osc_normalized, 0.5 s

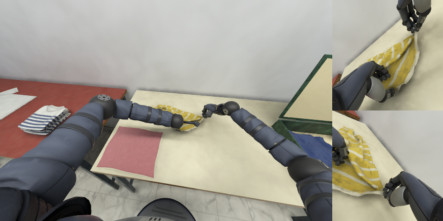R 667 -162 54, 8 4 -100, 89 44 9, 0, tips 17 47 121, 22 57 126, 4 54 124, -13 51 122, -28 53 110. L 580 13 15, 3 0 -100, -100 -3 -3, 31, tips 15 -26 124, 21 -71 125, 4 -71 125, -13 -71 122, -28 -73 109. Base. Head 10 45. Camera 130 14 614, 70 12 -71, 17 -99 0

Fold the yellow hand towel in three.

[0.000, 0.000, 0.000, 0.000, 0.000, 0.000, 1.00, 0.000, 0.000, 0.000, 0.000, 0.000, 0.000, 0.000, 0.000, 0.000, 0.000, 0.000, 0.000, 0.000, 0.000, 0.000, -0.001, 0.000, -0.004, 0.000, -0.015, 0.001, 0.97, 0.008, -0.153, -0.043, 0.000, 0.073, -0.020, 0.000, 0.043, -0.014, 0.000, 0.037, 0.000, -0.001, 0.036, 0.000, 0.000, 0.000, 0.000, 0.000, 0.000]
